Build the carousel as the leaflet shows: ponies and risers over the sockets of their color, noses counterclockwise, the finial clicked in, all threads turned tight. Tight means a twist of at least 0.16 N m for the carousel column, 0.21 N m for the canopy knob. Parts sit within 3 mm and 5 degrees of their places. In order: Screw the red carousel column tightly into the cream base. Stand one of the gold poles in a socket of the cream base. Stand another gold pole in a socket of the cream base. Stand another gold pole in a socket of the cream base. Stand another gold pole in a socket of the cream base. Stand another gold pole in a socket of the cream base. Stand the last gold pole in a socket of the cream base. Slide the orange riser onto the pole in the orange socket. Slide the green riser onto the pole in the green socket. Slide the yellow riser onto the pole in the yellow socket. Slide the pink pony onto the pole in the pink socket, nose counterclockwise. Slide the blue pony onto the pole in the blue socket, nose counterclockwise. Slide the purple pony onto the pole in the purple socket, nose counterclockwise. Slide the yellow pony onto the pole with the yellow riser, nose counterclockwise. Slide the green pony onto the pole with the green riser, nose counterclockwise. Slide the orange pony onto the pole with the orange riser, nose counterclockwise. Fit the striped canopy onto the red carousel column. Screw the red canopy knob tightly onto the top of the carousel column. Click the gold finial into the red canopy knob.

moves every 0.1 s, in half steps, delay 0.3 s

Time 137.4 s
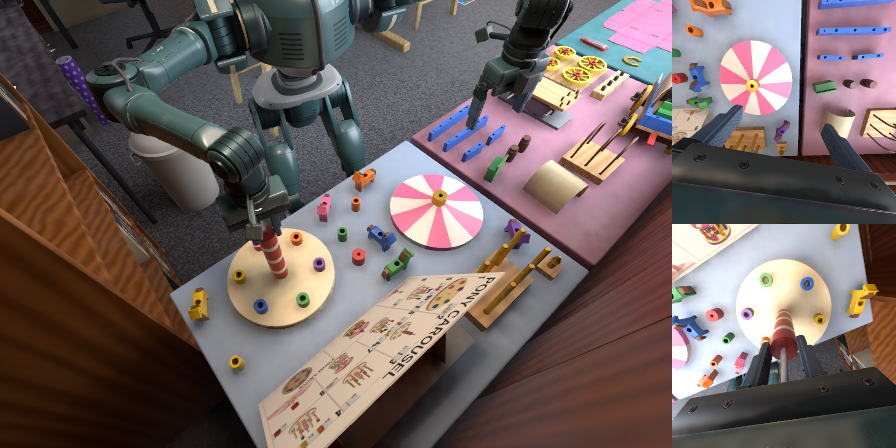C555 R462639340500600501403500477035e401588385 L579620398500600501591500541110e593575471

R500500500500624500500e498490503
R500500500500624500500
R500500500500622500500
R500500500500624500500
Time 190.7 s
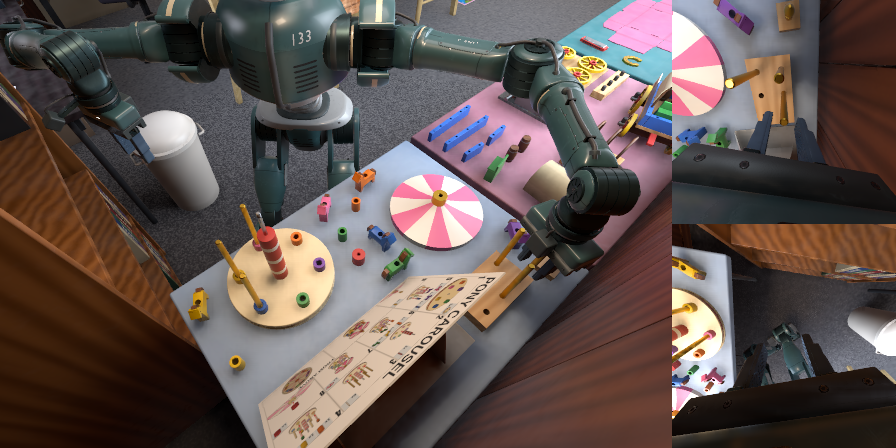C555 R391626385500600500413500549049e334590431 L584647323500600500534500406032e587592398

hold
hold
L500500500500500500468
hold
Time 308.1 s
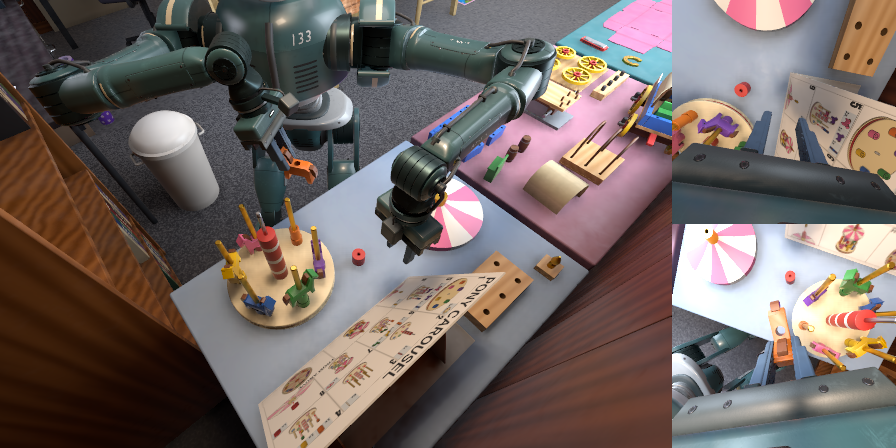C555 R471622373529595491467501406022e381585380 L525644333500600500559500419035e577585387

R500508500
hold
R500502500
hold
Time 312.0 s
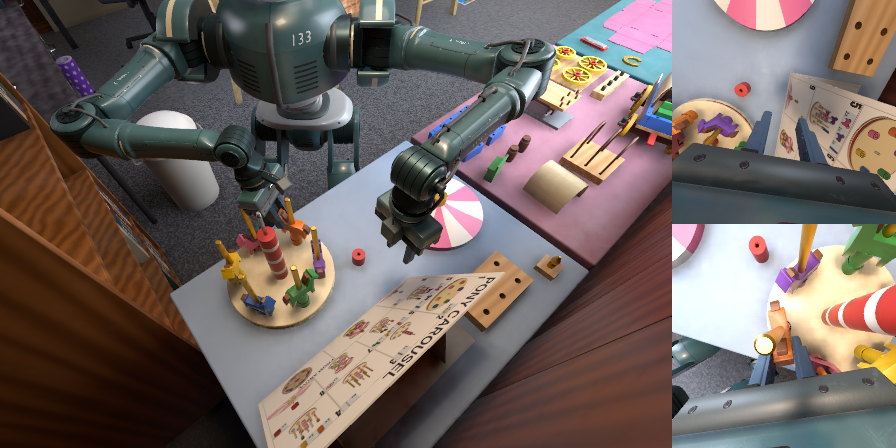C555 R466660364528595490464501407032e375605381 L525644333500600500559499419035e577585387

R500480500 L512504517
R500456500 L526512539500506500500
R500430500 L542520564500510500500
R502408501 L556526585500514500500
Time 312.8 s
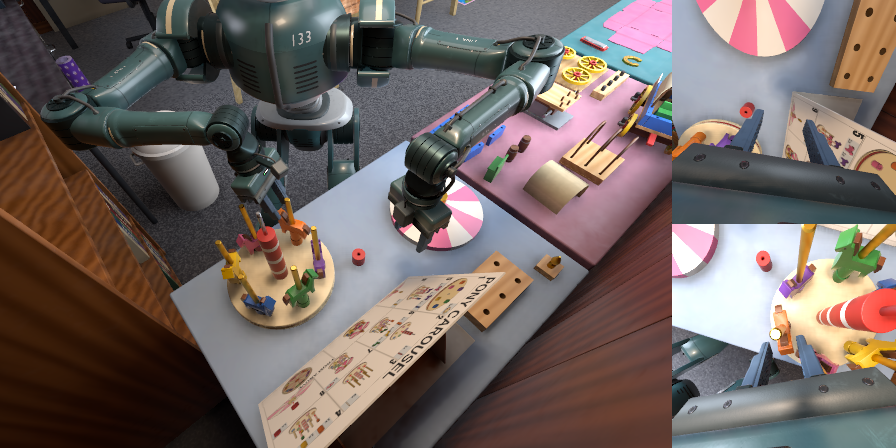C555 R466643364528595490464501407035e376595381 L535648348500600499552499415056e590591404

R415484526503510510500 L568534606501518498500
R393506532506512512500 L562532597501514498500
R385516536508514513500e414502561 L554532581501510498500
R384522535508514513500 L538532556501506498500
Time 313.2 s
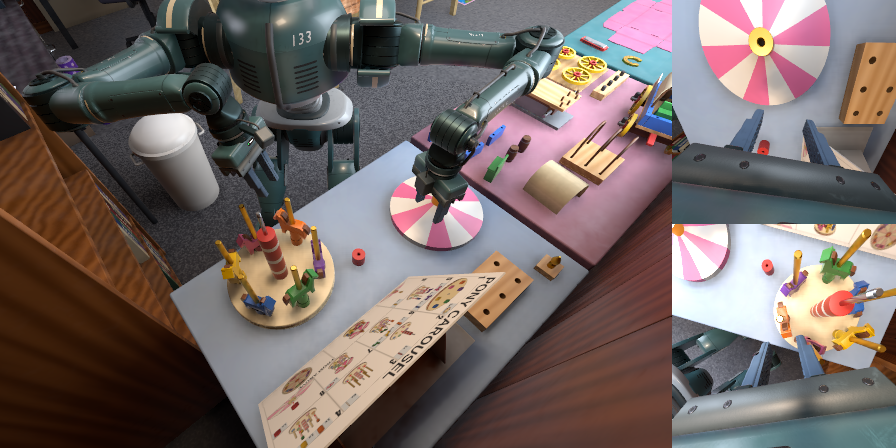C555 R458630366525596491461502408035e368590385 L549655370500600499541499409056e599601431

R382522537508514513500 L522532531
R382522537509514512500 L507524510
R381522535509514512500 L502514501
R382520537510512513500
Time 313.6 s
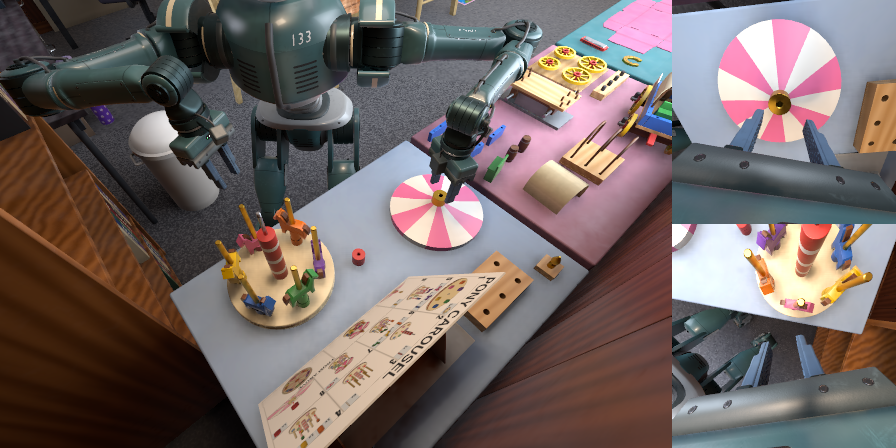C555 R434633373516598493452501412035e351591399 L559662385500600499535499406056e599607449

R384520538510512513500
R393520532507512510500 L500500500
R407522527506510509500
R432522521
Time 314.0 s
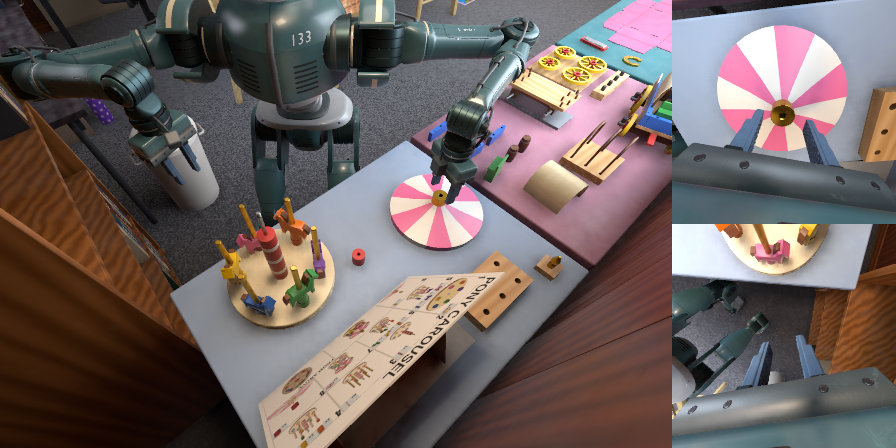C555 R409637380507600498444502417035e338595419 L559664386500600500535500406056e599607449

R460524513
R481518506502500501500
R494510501
hold
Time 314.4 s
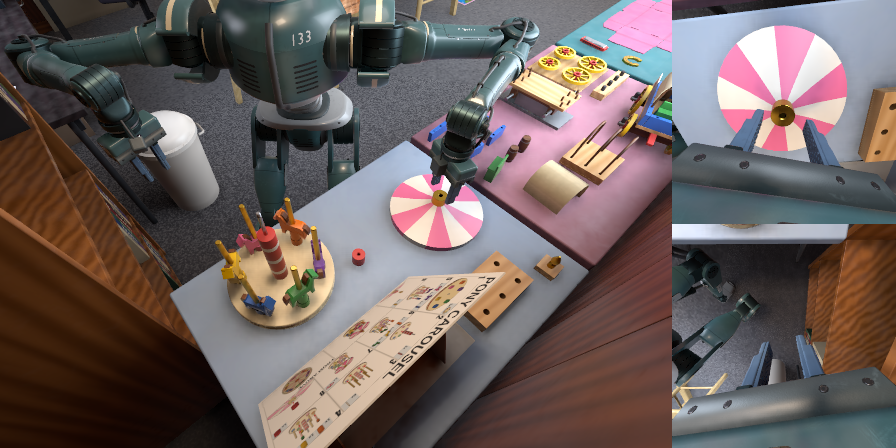C555 R392641386502600501439502421035e333598433 L559664386500600500535500406056e599607449

hold
hold
L499516502502502501500
L498530503
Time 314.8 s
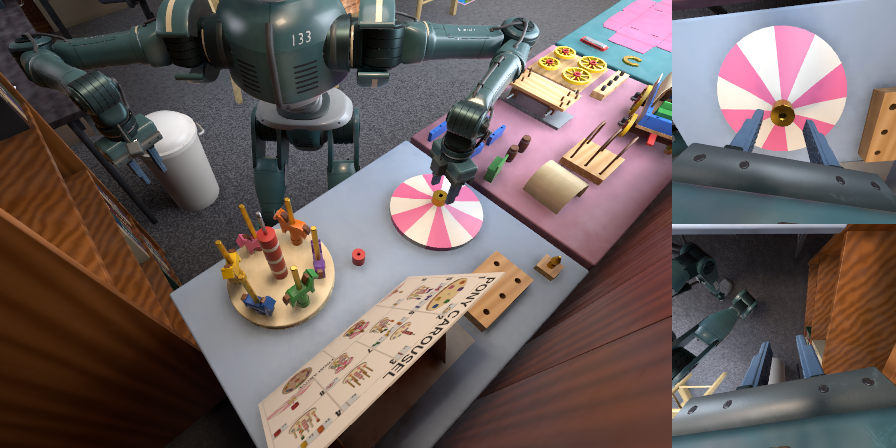C555 R390643386501600501439502421035e333599434 L559664386500600500535500406056e599607449

L499538502
L500534500
L500522500e500502497
Le498506499
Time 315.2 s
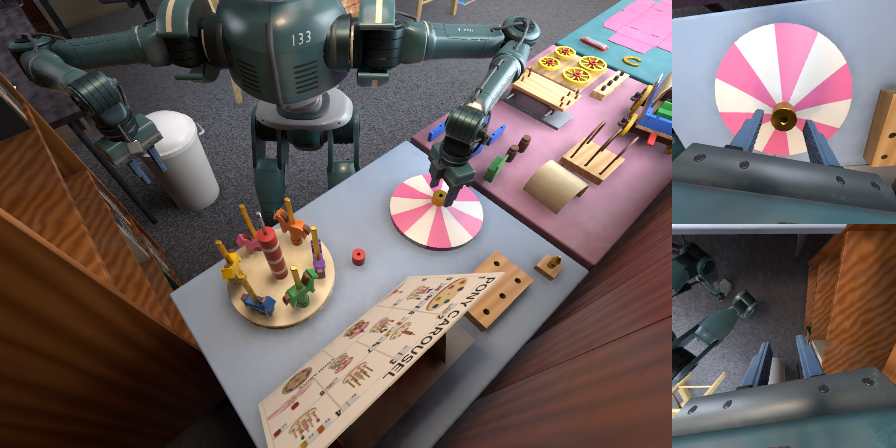C555 R391643386501600501439502421035e333599434 L559668386499600500534501406056e599606449

hold
L500500500500500500460
L500500500500500500460
L500500500500500500460
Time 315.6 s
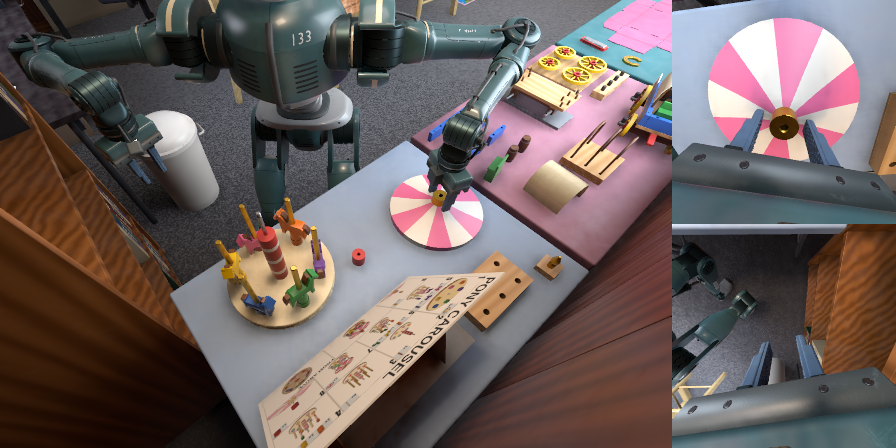C555 R391643386501600501439502421035e333598434 L559672386500600500534500406056e599607448

L500500500500500500460
L500500500500500500464
hold
hold
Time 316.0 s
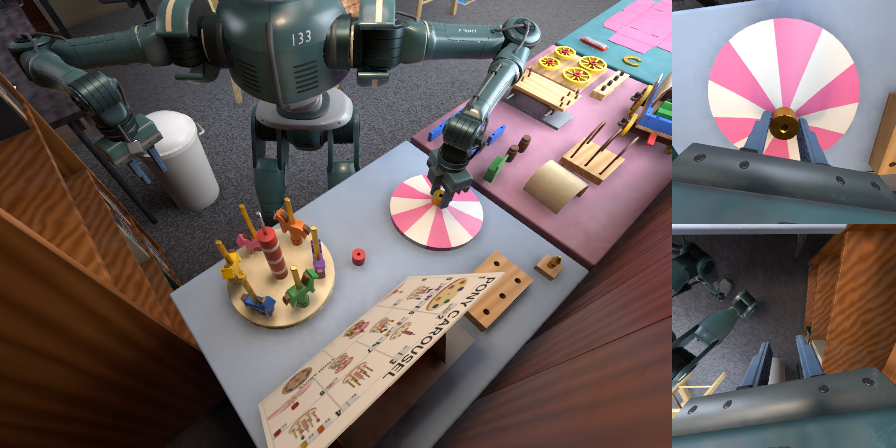C555 R391643386501600501439502421035e333598434 L559672386500600500534500406036e599607448

hold
L500486500
L500468500
L494440498
L486416495
L472400487
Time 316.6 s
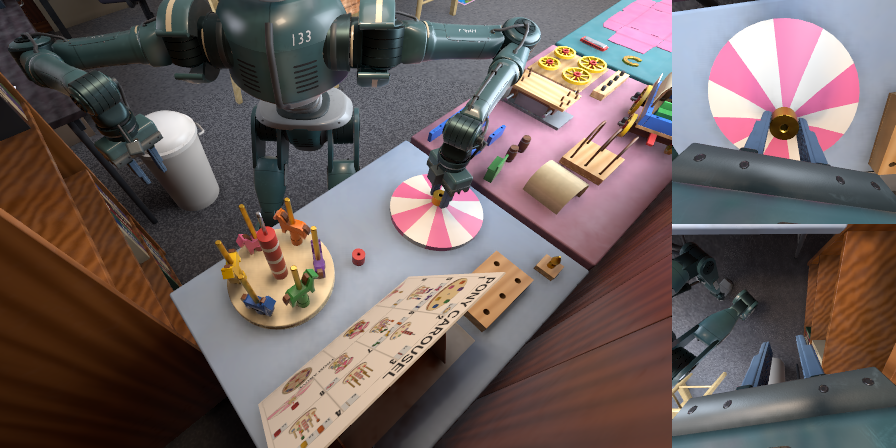C555 R391643386501600501439502421035e333598434 L559670386499600500534501406035e599607449

L459396482
L444400475
L431406468
L420412463
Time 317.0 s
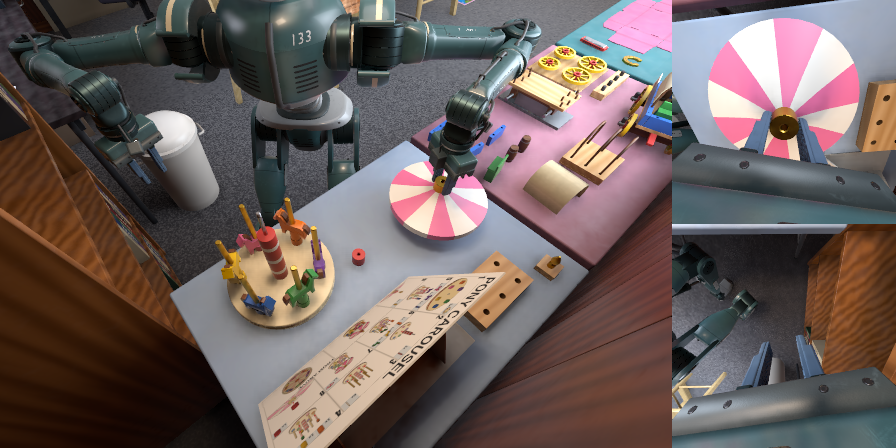C555 R391643386501600501439502421035e333598434 L556655385500600500534500406035e600606446

L413418459e471432388
L408424459e459422394
L405428456
L402434457
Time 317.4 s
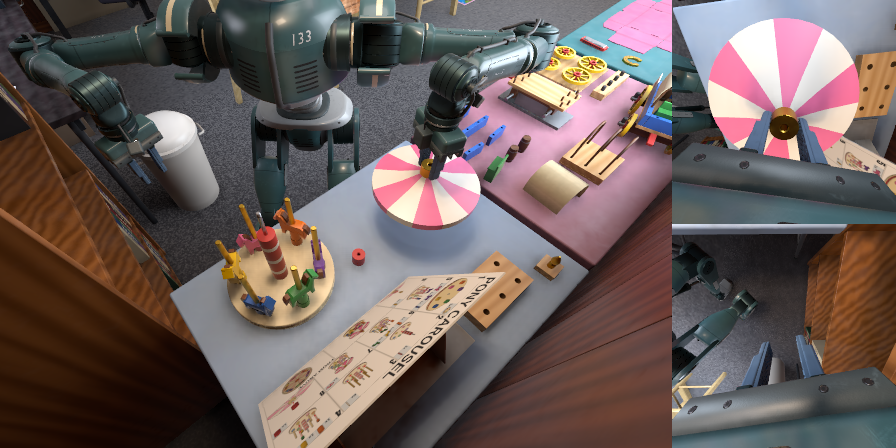C555 R391643386501600501439502421035e333598434 L540633377500600501534501406035e597593419

L399438454500502503500
L399440454
L399442454
L398442453e406442439
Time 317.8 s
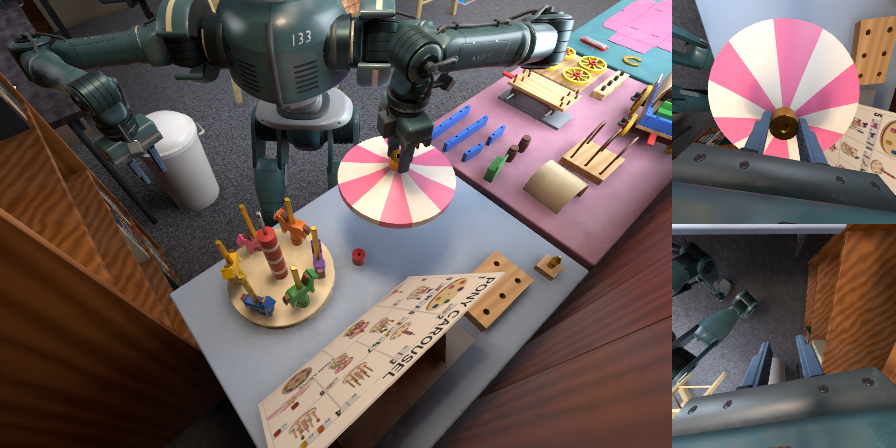C555 R391643386501600501439502421035e333598434 L520619368500600501534501406035e584578399

L398442453
L399440454
L399442454
L398446453e387464467
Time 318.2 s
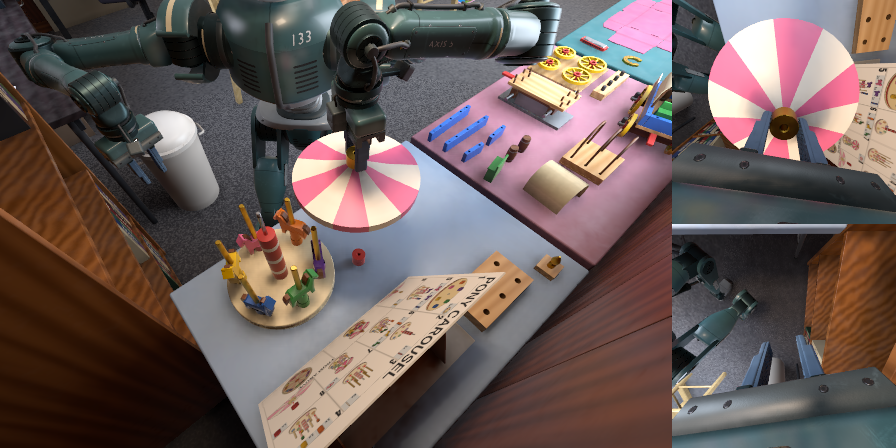C555 R391643386501600501439502421035e333599434 L499606358500600501534501406035e564566385

L396456452e384470475
L404474455e389482481
L414496461e404498485
L437524470e435512483
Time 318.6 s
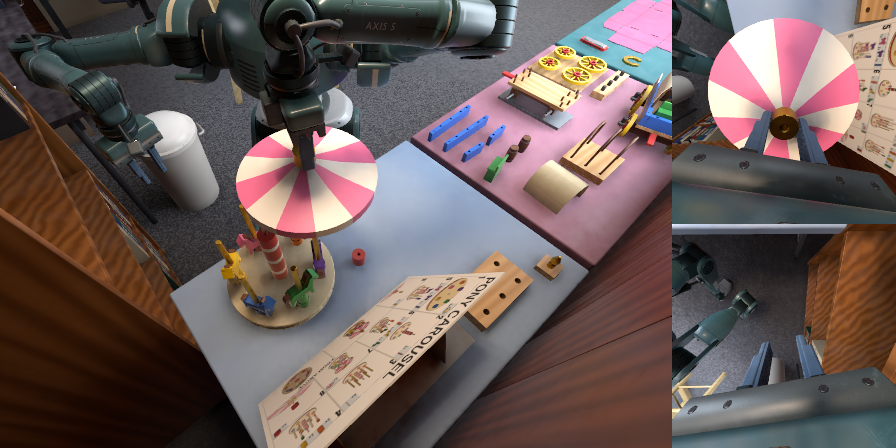C555 R391643386501600501439502421035e333598434 L480596349500600501534501406035e547560379

L460544480e466520485
L484548488e492520487
L495536496e502514491
L501520498e505506496
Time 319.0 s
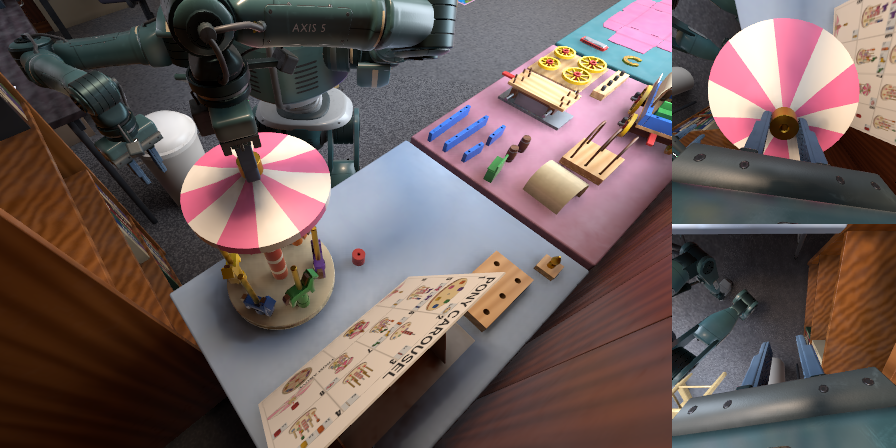C555 R390643386501600501439502421035e333598434 L461596341500600501534501406035e525560374

hold
L500500500
hold
L500500500
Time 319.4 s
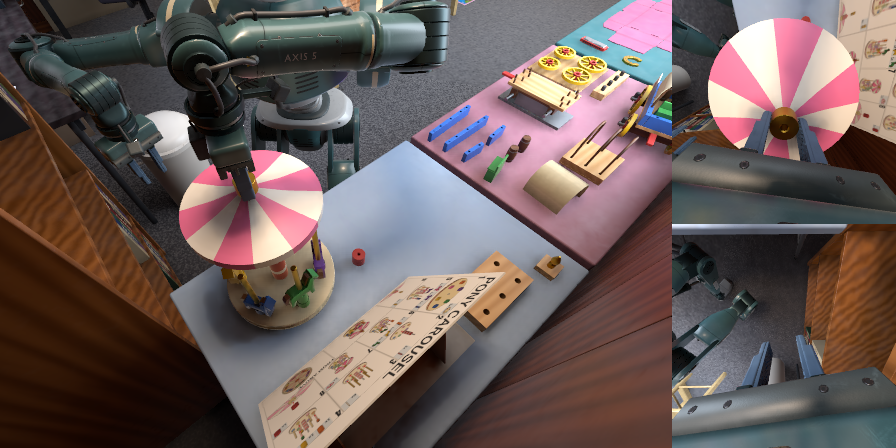C555 R391643386501600501439502421035e333599434 L460602340499600501534501406035e526562373

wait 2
L503508500
L506518499
L506524499
L503524500
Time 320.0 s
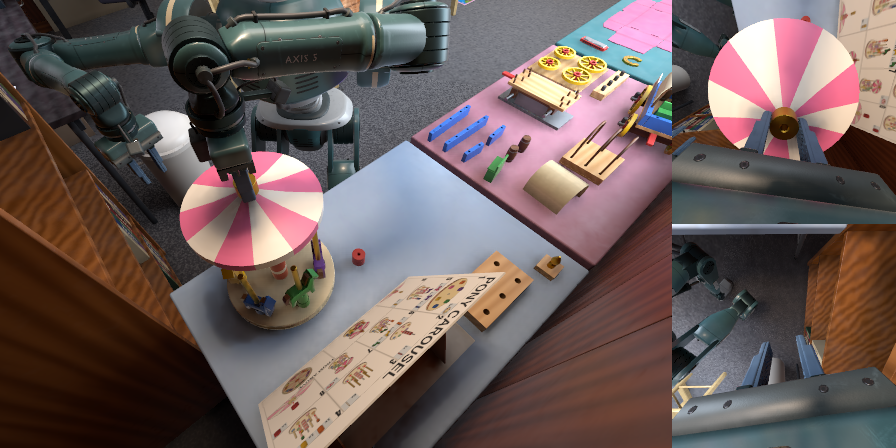C555 R391643386501600501439502421035e333599434 L460603340499600500534501406035e526562373

L500518500
L500512500
L500510500
L500510500
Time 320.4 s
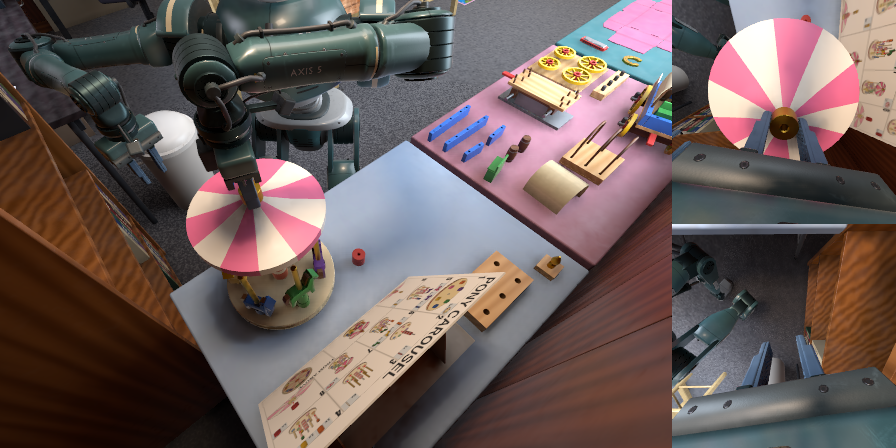C555 R391643386501600501439502421035e333599434 L461608340499600501534501406035e528565372

L500512500
L499514502
hold
L500502500
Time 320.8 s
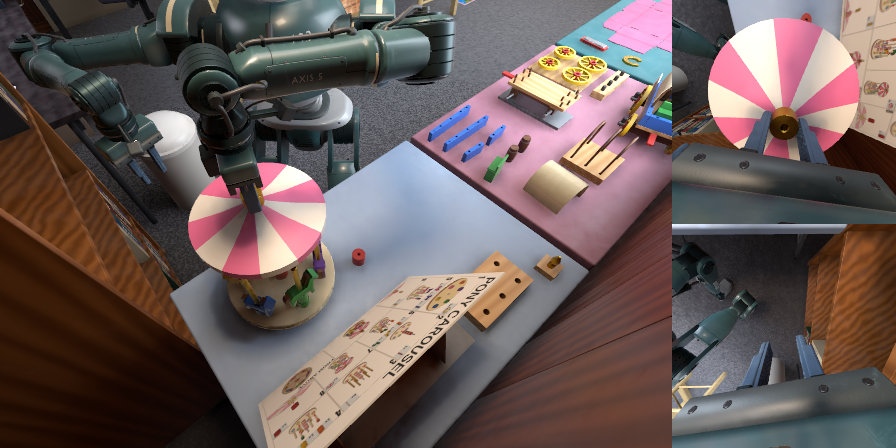C555 R391643386501600501439502421035e333599434 L461610340499600500534501406035e528566372

hold
hold
L500514500
L500532500
L500546500
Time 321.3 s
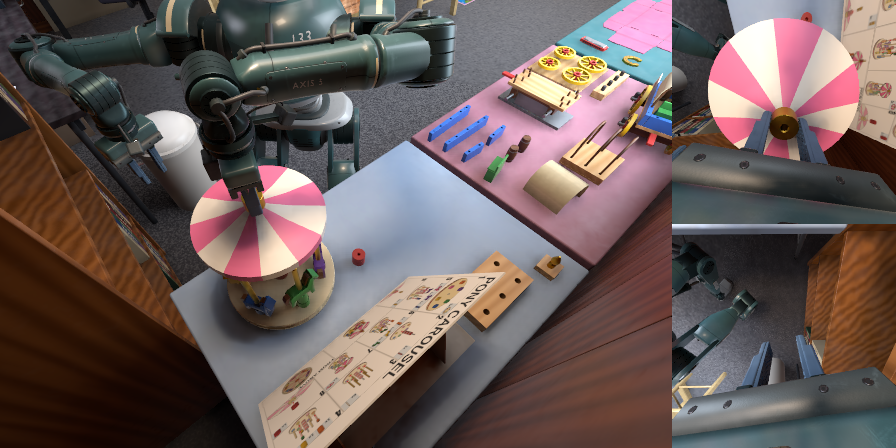C555 R391643386501600501439502421035e333599434 L461612340499600501534501406035e529566371

L500550500e505514494
L500546500
L500536503
L502526501
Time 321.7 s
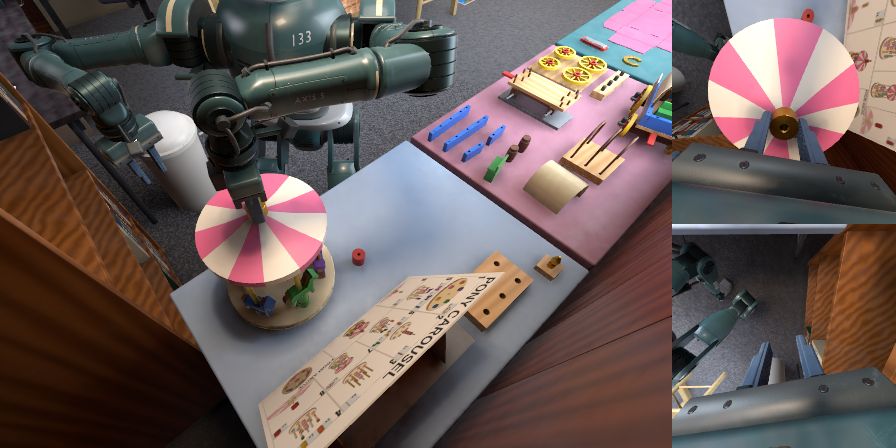C555 R391643386501600501439502421035e333598434 L461620340499600501534501406035e530570370

L500516500
hold
hold
L499502502500502500514
